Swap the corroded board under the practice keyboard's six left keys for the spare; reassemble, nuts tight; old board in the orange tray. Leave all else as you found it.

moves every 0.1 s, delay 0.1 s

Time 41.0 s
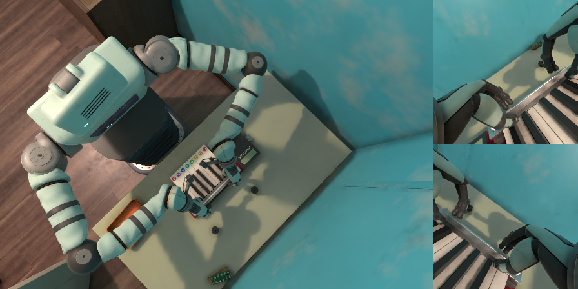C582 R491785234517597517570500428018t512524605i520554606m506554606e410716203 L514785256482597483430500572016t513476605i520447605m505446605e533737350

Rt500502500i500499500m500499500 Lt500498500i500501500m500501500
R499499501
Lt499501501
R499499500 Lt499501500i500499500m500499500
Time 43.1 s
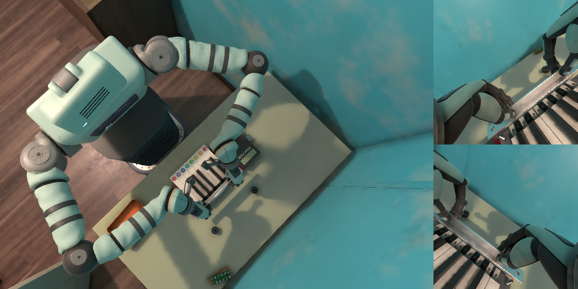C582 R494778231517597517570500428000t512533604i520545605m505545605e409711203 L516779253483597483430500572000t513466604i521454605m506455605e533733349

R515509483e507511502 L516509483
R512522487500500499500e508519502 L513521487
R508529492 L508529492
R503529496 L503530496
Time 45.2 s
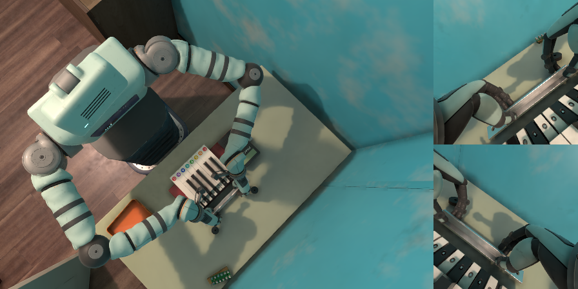C582 R501796224518597517570500428013t512527604i520552605m505552605e413724205 L523796246483597483430500572012t513473605i521448605m506448606e530744343

R499489501500497500500 L499489501500502499500
R499480501499494500500 L499479501500506499500
R499476502498489500500 L499475502500511498500
R500476505497484499500 L499477503500515497500e504481505
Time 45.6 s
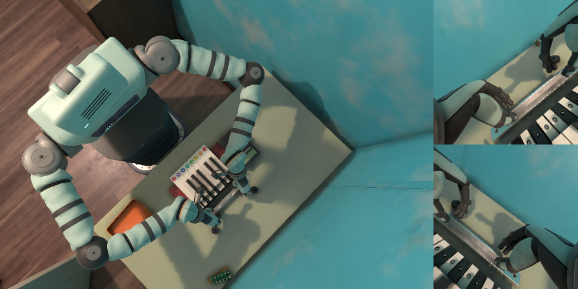C582 R501790224516597517575499433014t512526604i520553605m505553605e411720204 L523791246483597484435501576013t513473605i520448605m506448606e532740345

R500479509497482499500 L500478505500518497500
R500481512497482499500 L501479508500518497500
R501484516497482500500e502486502 L501481511500518497500
R502486518497482500500 L502483514500518497500
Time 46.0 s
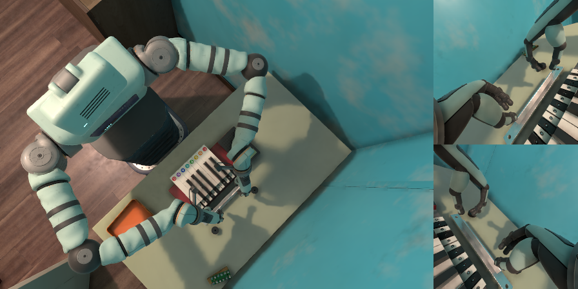C582 R501783227513598516588496453014t512526604i520553605m505553605e410715203 L524783248484598488454504589013t513473605i520448605m506448606e533733348

R502489520497482499500 L502486517500518497500
R501491521497482499500 L502488518500518497500
R501493522497482499500 L502490519500518497500
R502495522498482499500 L502493520501518497500
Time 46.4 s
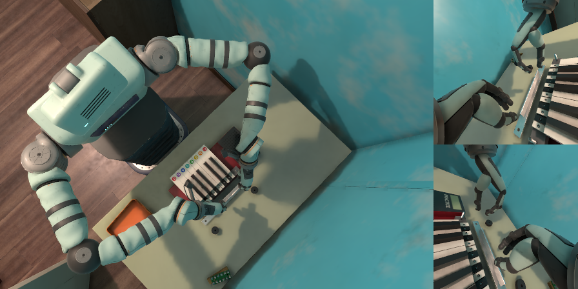C582 R502778237510599514598493482014t512526604i520553605m505553605e412710205 L525777256486599492483505598013t513473605i520448605m506448606e534727357

R502497522498481500500 L503495521501518497500
R501497522497481500500 L503496521500518497500
R501497522497482499500 L502497520500519497500
R501499522497482499500 L502498520500519497500
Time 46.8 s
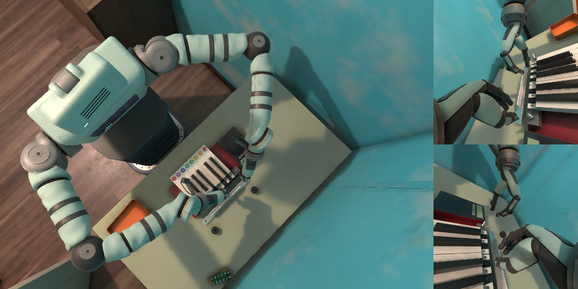C582 R504777245506599513599493507014t512526604i520553605m505553605e415709207 L527775265488599495507505600013t513473605i520448605m506448606e533726363

R501500522497482499500 L502499521500518497500
R501499522497482499500 L502499521500518497500
R501499523497482499500 L502499521500518497500
R501500522497482499500 L503500521501518497500
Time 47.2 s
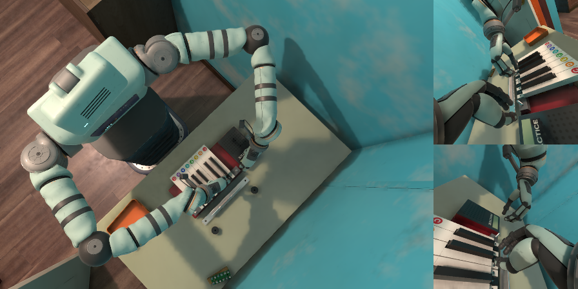C582 R505777255505599510594492534014t512526604i520553605m505553605e420711210 L528775274492600498535505594013t513473605i520448605m506448606e532727368

R501501522497481499500 L502501520501518496500
R501502521497481499500 L502501520500518496500
R500504516497484499500 L502502518500518497500
R499505511497487499500 L501504514501517497500
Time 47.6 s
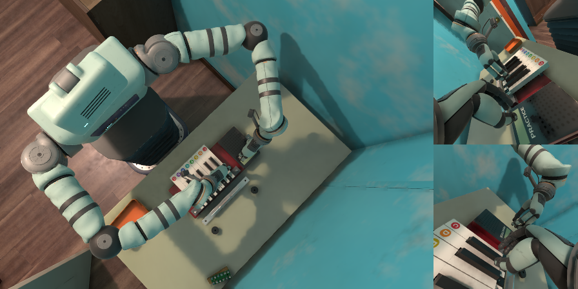C582 R506778264503600506580494559014t512526604i520553605m505553605e424717213 L530776283497600499559502581013t513473605i520448605m506448606e532727371

R499504506499492500500 L499503508501511498500
R499501502500497500500
hold
R498499500
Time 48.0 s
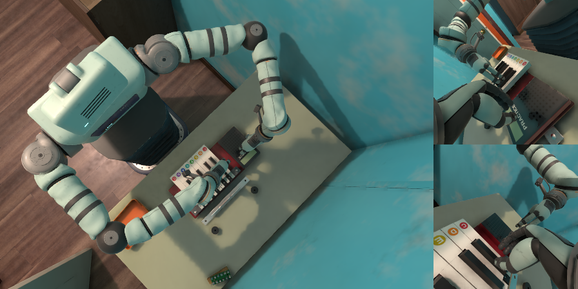C582 R506781267503600504572495569014t512526604i520553605m505553605e426721214 L531778287500600500572500570013t513473605i520448605m506448606e532728371

hold
R499499500499499500500
hold
hold
R498501500
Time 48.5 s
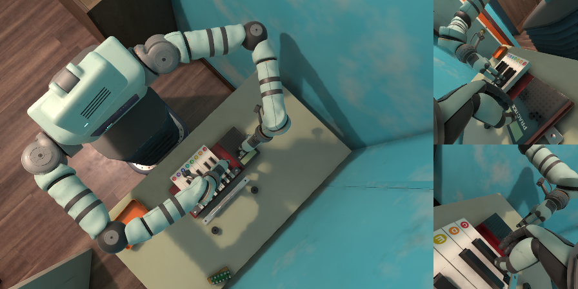C582 R506781267503600503571495570014t512526604i520553605m505553605e427722215 L531778287500600500572500570013t513473605i520448605m506448606e532728371

R498504500501501499500
R498507500
R498508500500500500500
R499507501
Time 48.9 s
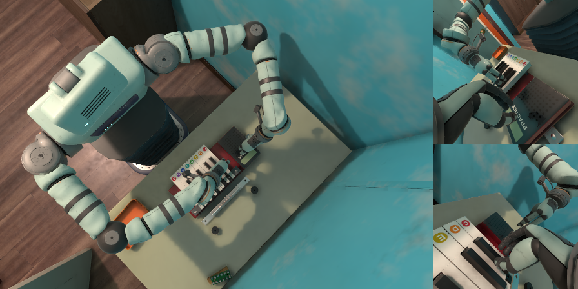C582 R506784267504600504572494570014t512526604i520553605m505553605e426724215 L531778287500600500572500570013t513473605i520448605m506448606e532728371

R499505501
hold
R498499500
hold
